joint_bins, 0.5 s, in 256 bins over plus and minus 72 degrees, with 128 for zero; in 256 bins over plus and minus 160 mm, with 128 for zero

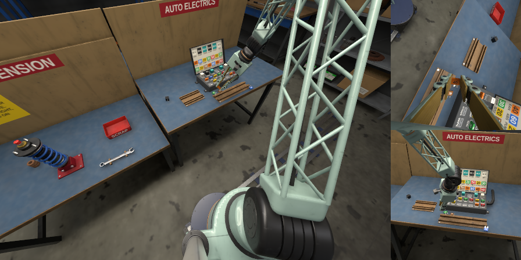R joints 15 44 100 42 41 -5, 854 -61 976, 16 41 -90, 65 64 41, 28. Torso joints 166. Base. Camera 52 203 1585, 57 -5 -82, -9 -100 0

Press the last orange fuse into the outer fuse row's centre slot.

140 138 123 171 148 135 26 128 128 128 128
